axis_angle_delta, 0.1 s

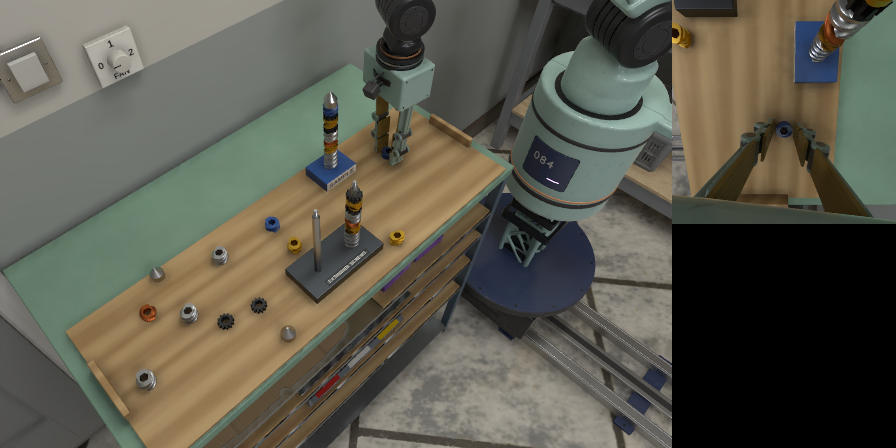R 480 -244 36, -1 0 -100, -14 -99 0, 39. Camera 1145 269 858, -42 -43 -80, -72 69 0

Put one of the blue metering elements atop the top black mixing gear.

position: 0.0 0.0 0.0; gripper: 2.2
